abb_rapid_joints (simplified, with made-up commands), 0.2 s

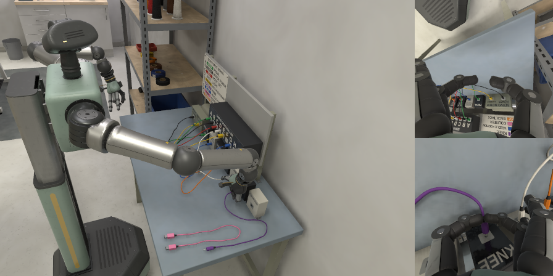R joints 81 40 -99 53 -67 26 19, 637 -316 38, 2 40 -91, 7 91 40, 0, tips 0 -10 129, 23 77 145, 0 8 131, -23 77 145. L joints 88 126 -93 137 -67 10 -18, 266 441 155, 28 -27 -92, 52 85 -9, 18, tips 0 19 129, 23 -101 131, 0 -17 130, -23 -96 135. Torso joints 743. Base. Camera 99 -1102 1020, 36 73 -59, 92 -39 8
T_ROB_R: MoveAbsJ [80.6,40.2,-98.9,52.5,-66.5,26.1,19.3], v10, fine, tool0;
T_ROB_R: g_MoveTo 0.0;
T_ROB_R: Set_thumb [0.0,-10.0,128.9];
T_ROB_R: Set_index [23.0,77.2,145.1];
T_ROB_R: Set_middle [0.0,7.6,131.1];
T_ROB_R: Set_ring [-23.0,77.5,144.9];
T_ROB_L: MoveAbsJ [88.4,125.6,-92.7,137.1,-67.2,9.8,-17.8], v10, fine, tool0;
T_ROB_L: g_MoveTo 18.2;
T_ROB_L: Set_thumb [0.0,18.7,129.0];
T_ROB_L: Set_index [23.0,-100.6,131.0];
T_ROB_L: Set_middle [0.0,-17.2,130.4];
T_ROB_L: Set_ring [-23.0,-95.8,135.0];
Set_torso [742.8];
Set_base [0.0,0.0,0.0];

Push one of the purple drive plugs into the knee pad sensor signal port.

T_ROB_R: MoveAbsJ [80.4,40.4,-98.6,52.4,-65.8,26.0,19.0], v30, fine, tool0;
T_ROB_R: Set_thumb [0.0,-3.1,124.9];
T_ROB_R: Set_index [23.0,77.9,145.0];
T_ROB_R: Set_middle [0.0,-3.4,124.1];
T_ROB_R: Set_ring [-23.0,77.6,144.9];
T_ROB_L: MoveAbsJ [88.4,125.6,-92.6,137.1,-67.2,9.8,-17.8], v10, fine, tool0;
T_ROB_L: Set_thumb [0.0,17.9,128.3];
T_ROB_L: Set_index [23.0,-103.3,128.4];
T_ROB_L: Set_middle [0.0,-17.3,130.7];
T_ROB_L: Set_ring [-23.0,-100.5,130.7];
Set_base [-0.1,0.0,0.0];
